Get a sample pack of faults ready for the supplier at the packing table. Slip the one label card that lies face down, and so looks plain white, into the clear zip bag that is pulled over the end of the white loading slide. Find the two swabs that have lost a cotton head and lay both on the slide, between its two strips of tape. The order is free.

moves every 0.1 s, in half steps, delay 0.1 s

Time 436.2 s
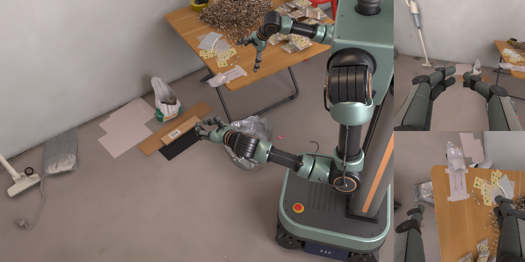C549 R529796619460588525458459581126t500425645i512574646m488574647e629762596 L480778502436531570574501567013t500516645i512485646m488486647e592768434

hold
hold
hold
hold
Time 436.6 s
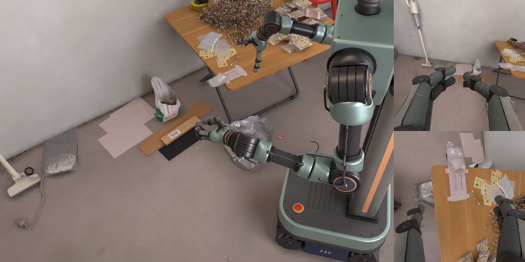C549 R529796619460588525458459581126t500425645i512574646m488574647e629762596 L480778502436531570574501567013t500516645i512485646m488486647e592768434

hold
hold
hold
hold
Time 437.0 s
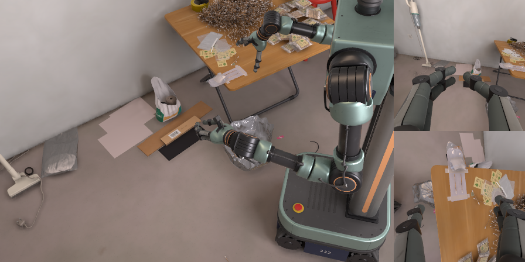C549 R529796619460588525458459581126t500425645i512574646m488574647e629762596 L480778502436531570574501567013t500516645i512485646m488486647e592768434

hold
hold
hold
hold
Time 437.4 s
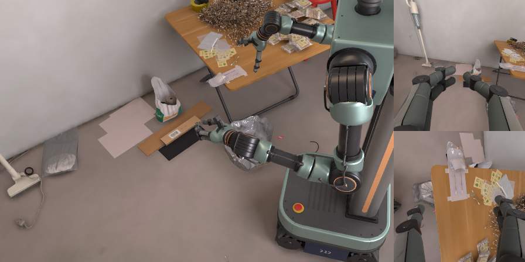C549 R529796619460588525458459581126t500425645i512574646m488574647e629762596 L480778502436531570574501567013t500516645i512485646m488486647e592768434

hold
hold
hold
hold
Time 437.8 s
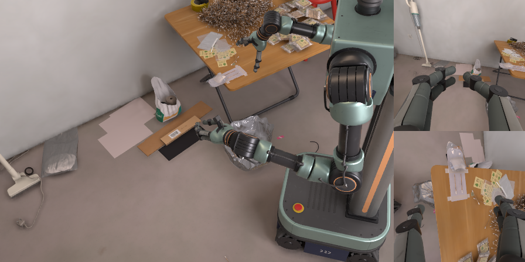C549 R529796619460588525458459581126t500425645i512574646m488574647e629762596 L480778502436531570574501567013t500516645i512485646m488486647e592768434

hold
hold
hold
hold
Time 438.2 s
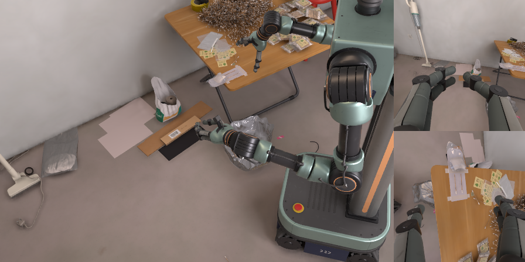C549 R529796619460588525458459581126t500425645i512574646m488574647e629762596 L480778502436531570574501567013t500516645i512485646m488486647e592768434

hold
hold
hold
hold
